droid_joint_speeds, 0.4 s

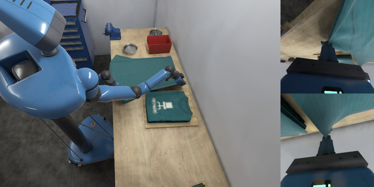R joints 10 48 60 -22 -70 31, 795 -416 962, 52 -44 -73, 65 76 0, 2. L joints -53 8 129 12 -108 -17, 308 -160 942, 13 -50 -85, 97 24 1, 4. Torso joints 615. Base. Camera -82 -768 1991, 41 41 -81, 73 -68 3

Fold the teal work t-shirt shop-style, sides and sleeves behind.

[0.01, 0.00, -0.01, 0.00, 0.01, 0.01, 0.97, -0.04, 0.02, -0.06, -0.03, -0.01, 0.02, 0.94, 0.000, 0.000, 0.000, 0.000]
